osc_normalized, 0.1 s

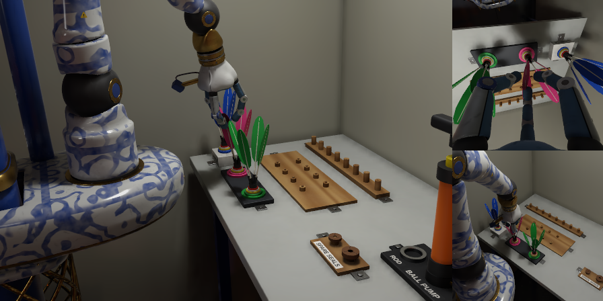R 361 64 170, 22 15 -96, 63 73 26, 24, tips 0 -21 147, 18 10 147, -17 10 146. Base. Camera -19 -911 475, 34 88 -35, 92 -38 -6

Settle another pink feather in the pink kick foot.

[0.000, 0.000, 0.000, 0.000, 0.000, 0.000, 0.74, 0.000, 0.037, -0.006, -0.032, -0.019, -0.006, 0.026, -0.013, 0.000, 0.000, 0.000, 0.000]
